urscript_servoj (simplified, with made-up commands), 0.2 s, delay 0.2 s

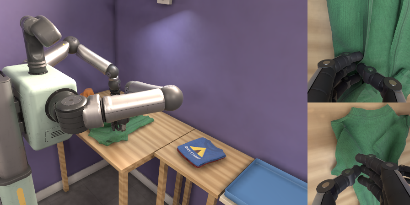R joints 98 31 -105 120 -53 -1 90, 435 9 77, 3 41 -91, 4 91 41, 0, tips 0 -4 143, 23 3 146, 0 10 148, -23 3 145. L joints 109 29 -125 103 -57 12 -107, 527 147 42, 0 -8 -100, 0 -100 8, 0, tips 0 5 143, 23 -3 144, 0 -12 147, -23 -3 144. Torso joints 676. Base. Camera -242 -913 788, 65 63 -43, 71 -70 6
right: servoj([1.7062, 0.5468, -1.8369, 2.0945, -0.9228, -0.0110, 1.5784])
right: rq_move(255)
right: set_thumb([0.000, -0.004, 0.143])
right: set_index([0.023, 0.003, 0.146])
right: set_middle([0.000, 0.010, 0.148])
right: set_ring([-0.023, 0.003, 0.145])
left: servoj([1.9038, 0.5040, -2.1824, 1.7932, -1.0009, 0.2055, -1.8762])
left: rq_move(255)
left: set_thumb([0.000, 0.005, 0.143])
left: set_index([0.023, -0.003, 0.144])
left: set_middle([0.000, -0.012, 0.147])
left: set_ring([-0.023, -0.003, 0.144])
set_torso([0.676])
set_base([0.000, 0.000, 0.0000])

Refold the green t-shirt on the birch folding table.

right: servoj([1.7115, 0.5449, -1.8373, 2.0934, -0.9306, -0.0066, 1.5766])
right: rq_move(254)
right: set_thumb([0.000, -0.006, 0.143])
right: set_index([0.023, 0.004, 0.146])
right: set_middle([0.000, 0.006, 0.146])
right: set_ring([-0.023, 0.004, 0.146])
left: servoj([1.8944, 0.5035, -2.1832, 1.7909, -0.9927, 0.1978, -1.8771])
left: set_thumb([0.000, -0.002, 0.139])
left: set_middle([0.000, -0.002, 0.144])
set_base([0.000, 0.000, 0.0004])
